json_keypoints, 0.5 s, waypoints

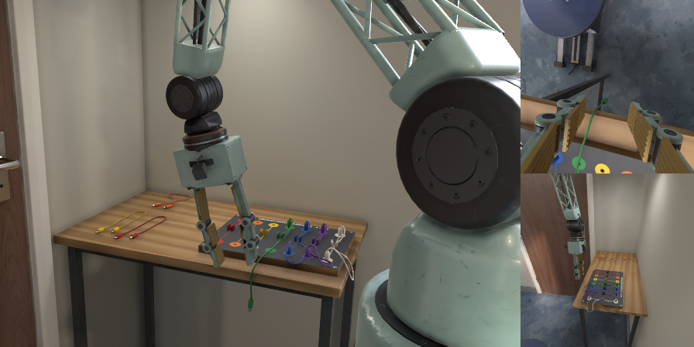R 458 -376 851, -23 -6 -97, 97 0 -23, 64. Base. Camera 85 531 1284, 32 -91 -25, -94 -34 3
{"arm": {"points": [486.3, -368.3, 967.1, 417.4, -375.6, 860.5, 498.9, -376.0, 840.8]}, "base": [0.0, 0.0, 0.000]}

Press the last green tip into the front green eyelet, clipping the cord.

{"arm": {"points": [472.8, -356.4, 928.7, 420.5, -371.7, 818.9, 469.0, -373.4, 807.4]}}
